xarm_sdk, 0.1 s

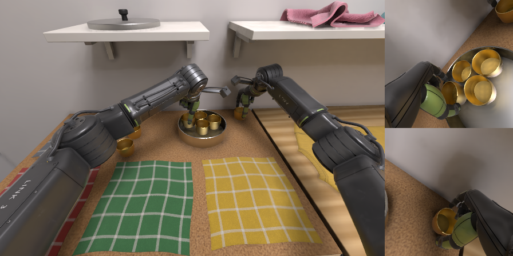R 715 -255 841, 0 5 -100, 100 1 0, 48, tips 15 4 124, 15 90 125, 6 44 74, -10 40 66, -22 39 59. L 645 -25 862, 3 17 -98, -99 13 -1, 33, tips 16 -14 124, 14 -79 125, 6 -45 63, -10 -43 56, -22 -42 51. Base. Head -3 38. Camera 110 -6 1223, 79 -4 -62, -5 -100 0
right.set_servo_cartesian([714.6, -255.0, 840.7, -179.8, -2.9, 90.7])
right.set_gripper_position(429)
right.move_thumb(15.0, 3.7, 124.3)
right.move_index(15.3, 90.5, 125.3)
right.move_middle(6.3, 43.8, 74.0)
right.move_ring(-9.7, 40.1, 65.7)
right.move_little(-21.5, 38.7, 59.1)
left.set_servo_cartesian([645.2, -24.7, 862.2, -179.7, 10.0, -97.3])
left.set_gripper_position(290)
left.move_thumb(16.3, -14.3, 124.2)
left.move_index(14.4, -79.3, 125.1)
left.move_middle(6.3, -44.8, 63.0)
left.move_ring(-9.8, -43.2, 56.0)
left.move_little(-21.9, -42.0, 50.6)
base.move(0.0, 0.0, 0.0)
head.move(-3.0, 38.0)

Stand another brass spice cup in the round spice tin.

right.set_servo_cartesian([714.8, -255.1, 840.6, -179.8, -2.9, 90.7])
right.set_gripper_position(428)
right.move_thumb(15.1, 3.3, 124.3)
right.move_index(15.4, 90.7, 125.3)
right.move_middle(6.3, 43.8, 74.2)
right.move_ring(-9.8, 40.5, 64.9)
right.move_little(-21.3, 38.8, 59.2)
left.set_servo_cartesian([644.8, -24.6, 853.0, -179.7, 10.0, -97.3])
left.set_gripper_position(154)
left.move_thumb(16.7, -29.3, 122.2)
left.move_index(15.9, -64.4, 123.3)
left.move_middle(6.3, -44.8, 62.9)
left.move_ring(-9.9, -43.4, 56.0)
left.move_little(-21.4, -41.6, 50.8)
base.move(-0.2, 0.2, 0.0)
